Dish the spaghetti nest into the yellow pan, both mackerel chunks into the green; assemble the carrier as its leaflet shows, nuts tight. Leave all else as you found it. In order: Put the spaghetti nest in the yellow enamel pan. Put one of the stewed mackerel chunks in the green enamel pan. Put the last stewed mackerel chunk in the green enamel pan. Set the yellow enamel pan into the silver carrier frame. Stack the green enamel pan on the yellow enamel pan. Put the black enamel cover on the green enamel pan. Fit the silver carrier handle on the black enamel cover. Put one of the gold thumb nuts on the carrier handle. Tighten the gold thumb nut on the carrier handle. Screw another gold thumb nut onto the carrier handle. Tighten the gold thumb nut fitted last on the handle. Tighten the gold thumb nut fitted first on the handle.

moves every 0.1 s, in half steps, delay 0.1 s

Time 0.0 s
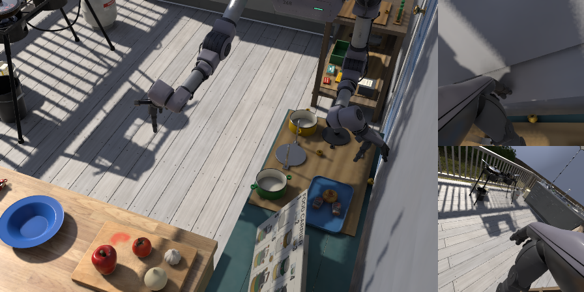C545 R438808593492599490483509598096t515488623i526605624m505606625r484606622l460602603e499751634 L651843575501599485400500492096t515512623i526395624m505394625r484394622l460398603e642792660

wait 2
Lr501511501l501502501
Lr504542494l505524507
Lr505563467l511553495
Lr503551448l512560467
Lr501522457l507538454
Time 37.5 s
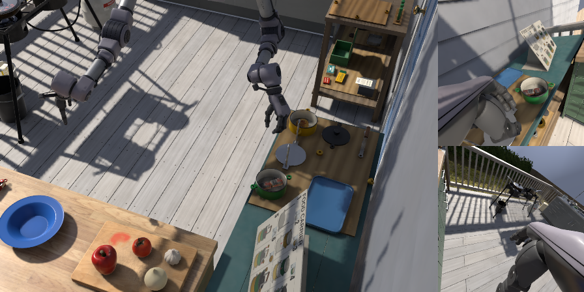C545 R350808602494599488466509593096t515488623i526605624m505606625r484606622l460602603e401751654 L555830606476595481437500578029t515475624i522431625m505431625r489460566l473463559e561786716

hold
L501500502
L505498511496496495500
L510498525493492490500
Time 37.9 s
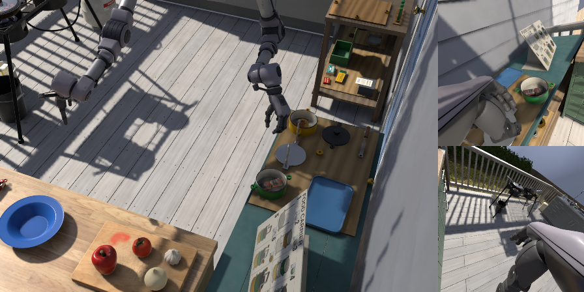C545 R350808602494599488466509594096t515488623i526605624m505606625r484606622l460602603e401751654 L556830607477595480436501577029t515475624i522431625m505431625r489460566l473463559e561786717

L517498540488486484500
L523496552485482479500
L529496560482478476500
L530496565481476474500
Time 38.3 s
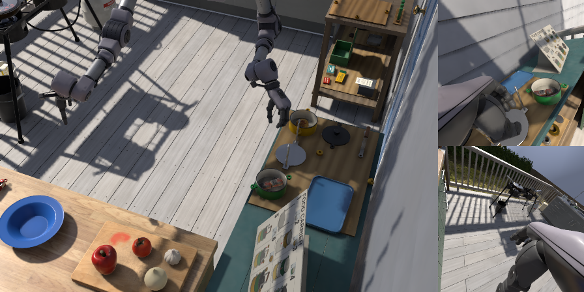C545 R349808602494599488466509594096t515488623i526605624m505606625r484606622l460602603e401751654 L561829616493595469429517568029t515475624i522431625m505431625r489460566l473463559e557784729

L531498566482476471500
L532498571484476472500
L538500576491474474500
L544504584502470479500
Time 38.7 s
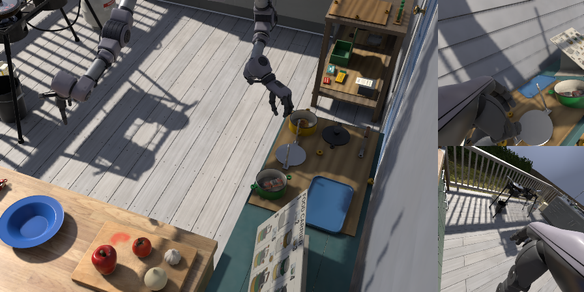C545 R349808602494599488466509594096t515488623i526605624m505606625r484606622l460602603e401751654 L568828630517590460424537552029t515475624i522431625m505431625r489460566l473463559e554779741

L548510586513468483500
L547520582522468489500
L546544573523472491500
L540570565520476493500
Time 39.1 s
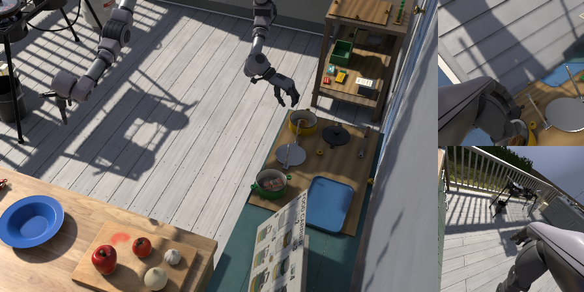C545 R349808602494599488466509594096t515488623i526605624m505606625r484606622l460602603e401751654 L577831646531591474418540541029t515475624i522431625m505431625r489460566l473463559e554776746

L528582549512484493500
L518578531506490495500
L509562519
L505542511500496500500
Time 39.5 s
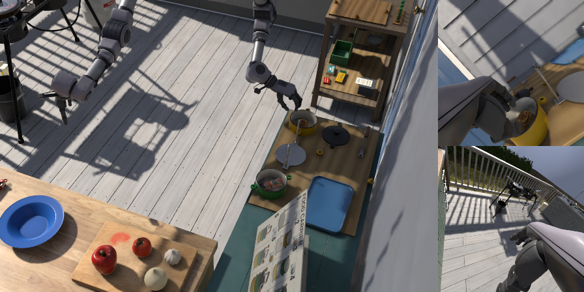C545 R349808602494599488466509593096t515488623i526605624m505606625r484606622l460602603e401752654 L583847655537592484416540535029t515475624i522431625m505431625r489460566l473463559e553777745

L502522503500498500500
L501508502
hold
hold
hold
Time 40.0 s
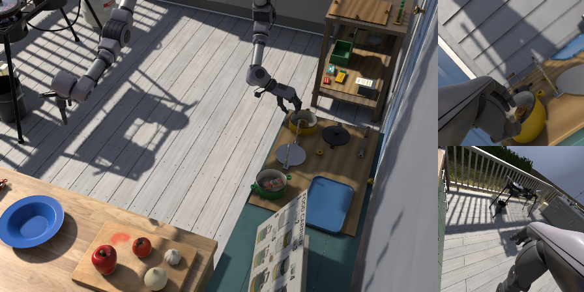C545 R349808602494599488466509593096t515488623i526605624m505606625r484606622l460602603e401752654 L583851656537592485415540535029t515475624i522431625m505431625r489460566l473463559e552779743

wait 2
L500514500
L499528498
L499538498
L499538498
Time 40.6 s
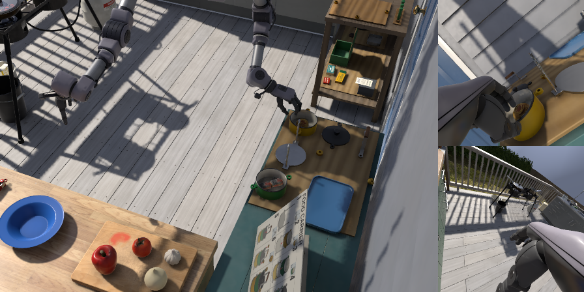C545 R349808602494599488466509593096t515488623i526605624m505606625r484606622l460602603e401752654 L583855656537591485415540534029t515475624i522431625m505431625r489460566l473463559e552780741

L500536500
L500526500
L500514500
hold
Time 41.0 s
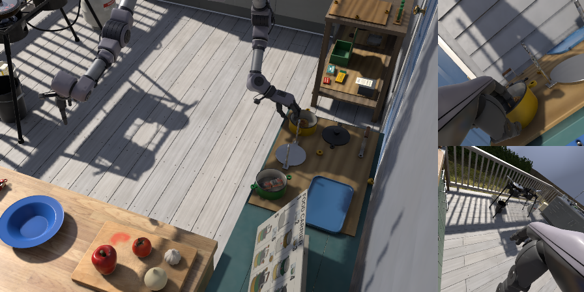C545 R349808602494599488466509593096t515488623i526605624m505606625r484606622l460602603e401752654 L583861656537591485415540534029t515475624i522431625m505431625r489460566l473463559e551781738

hold
Lt500499500i500501500m500501500
Lt500496500i500504500m500504500
L500500500499500498500m500504500
Lt500496500i500504500m500504500
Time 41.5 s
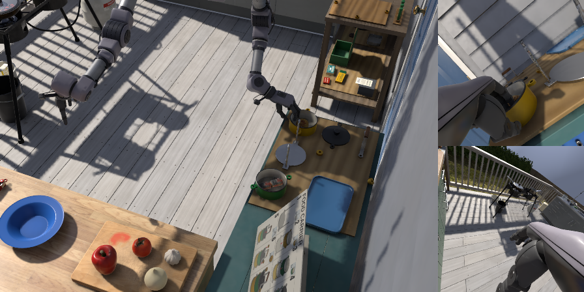C545 R349808602494599488466509593096t515488623i526605624m505606625r484606622l460602603e401752654 L583862656537591485415540534024t515473624i522434625m505434625r489460566l473463559e551782738

Lt500497500i500504500m500504500
Lt500497500i500504500m500504500
Lt500497500i500504500m500505500
Lt500497500i500504500m500505500
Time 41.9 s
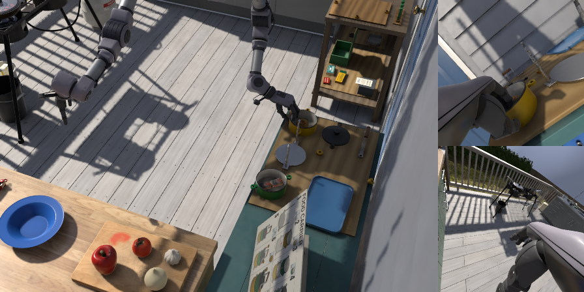C545 R349808602494599488466509593096t515488623i526605624m505606625r484606622l460602603e401751654 L583862656538591484416541534014t515469624i522439625m505439625r489460566l473463559e551782738

Lt500497500i500504500m500505500
Lt500497500i500504500m500505500
Lt500497500i500505500m500505500
Lt500496500i500505500m500505500
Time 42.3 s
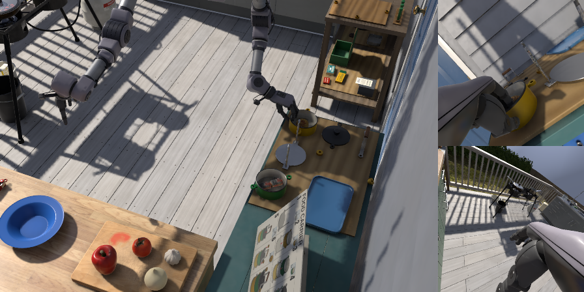C545 R349808602494599488466509594096t515488623i526605624m505606625r484606622l460602603e401751654 L583862656538591484416541534005t515465624i521444625m505446625r489460566l473463559e551782738

Li500505500m500504500
Lt499500500i500503500m500501500
Lt501487495i499507497m500507496r500500499l500500499
Lt503472487i499514493m500513491r500500497l500500497
Lt506463479i499518490m500518488
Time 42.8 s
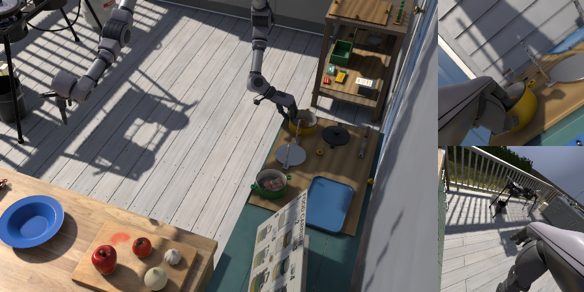C545 R350808602494599488466509593096t515488623i526605624m505606625r484606622l460602603e401751654 L583862656538591484416541534001t515464624i521448625m505448625r489460566l473463559e551782738

Lt506465481r500500497
Li499518491m500518489r500500497l500500498
Ll500500498
Lr500500497l500500498
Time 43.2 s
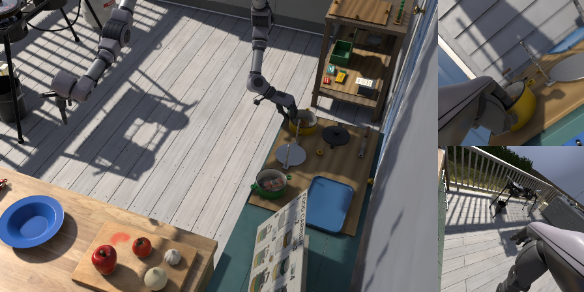C545 R349808602494599488466509594096t515488623i526605624m505606625r484606622l460602603e401752654 L583862656538591484415541534000t515460623i521448624m505449625r489460562l473463556e551782738

Ll500500498
Lr500499497l500499498
L502498499
hold
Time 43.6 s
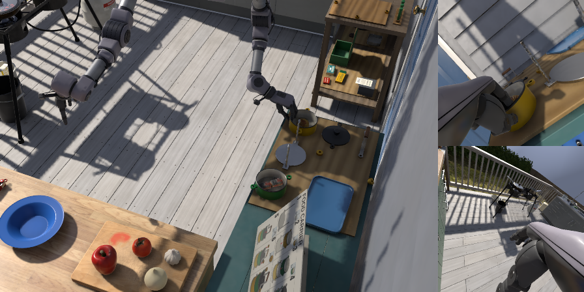C545 R349808602494599488466509594096t515488623i526605624m505606625r484606622l460602603e401751654 L583862656538591484415541534000t515460623i521448625m505449625r488459558l473462553e551782738

Lr500499498l500499498
hold
hold
L500478500
L500456500
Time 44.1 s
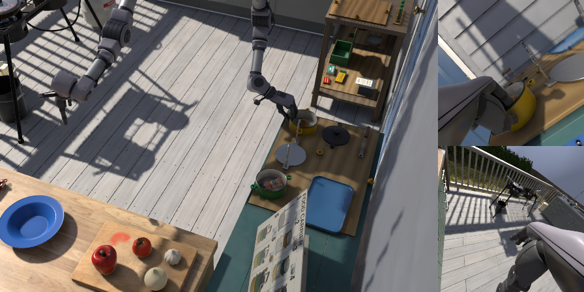C545 R349808602494599488466509593096t515488623i526605624m505606625r484606622l460602603e401752654 L583860656538591484415541534000t515461623i521448625m505449625r488458556l472461551e551781739

L500434500
L500418500
L500400500
L500390497
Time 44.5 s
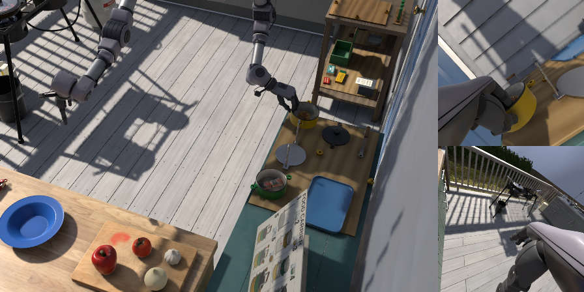C545 R349808602494599488466509594096t515488623i526605624m505606625r484606622l460602603e401751654 L583847656537592484415540534000t515460623i521448625m505449625r488458556l472461551e553778743

L497390490
L492392476
L480410453
L470432428499502498500
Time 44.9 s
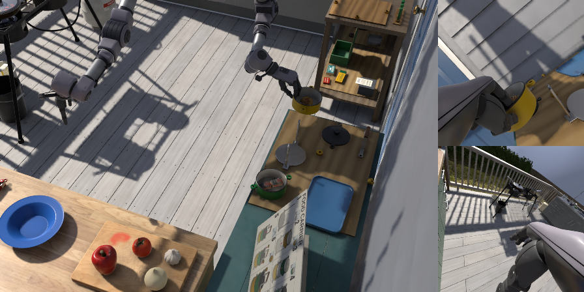C545 R349808603494599488466509594096t515488623i526605624m505606625r484606622l460602603e401751654 L582825653537592485415540535000t515460623i521448625m505449625r488458556l472461551e555774748

L461462409
L460482401500502497500
L456494396
L456500396499502498500
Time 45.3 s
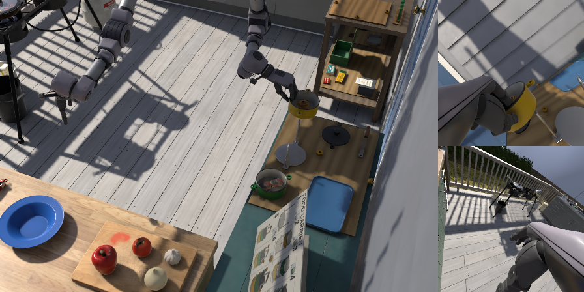C545 R349808602494599488466509593096t515488623i526605624m505606625r484606622l460602603e401752654 L574818634538591485416541536000t515460623i521448625m505449625r488458556l472461551e547784734

L459512399
L463526408499504498500
L473546436
L482560461
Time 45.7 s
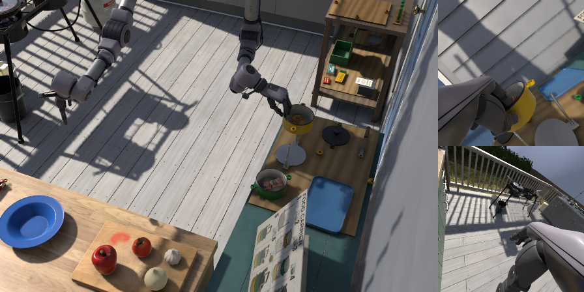C545 R349808602494599488466509593096t515488623i526605624m505606625r484606622l460602603e401752654 L566824613538591484417541537000t515460623i521448625m505449625r488458556l472461551e536791711

L494554485
L499538496498500501500
L500520500
hold
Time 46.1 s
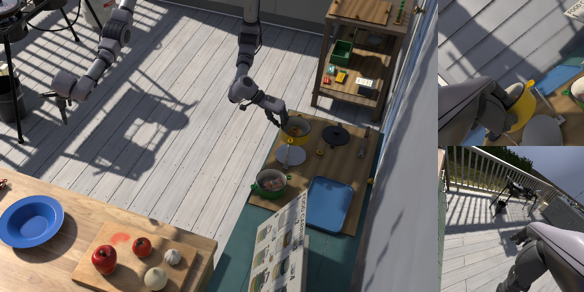C545 R350808603494599488466509593096t515488623i526605624m505606625r484606622l460602603e401752654 L565832611537591483417541537000t515460623i521448625m505449625r488458556l472461551e535792709

hold
hold
hold
hold
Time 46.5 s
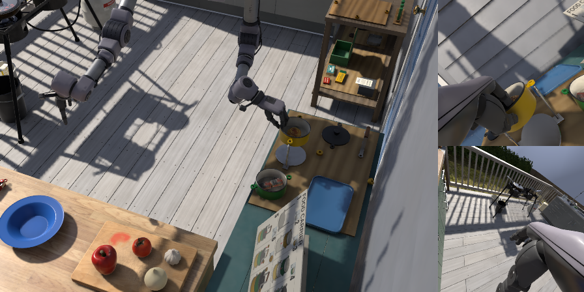C545 R349808602494599488466509593096t515488623i526605624m505606625r484606622l460602603e401751654 L565833611537591483416541537000t515460623i521448625m505449625r488458556l472461551e535792709

hold
L502500499499500498500t506467482i498519490m500519488r500499500l500499500
L500506500499502496500
L499510498498502494500
L497510500
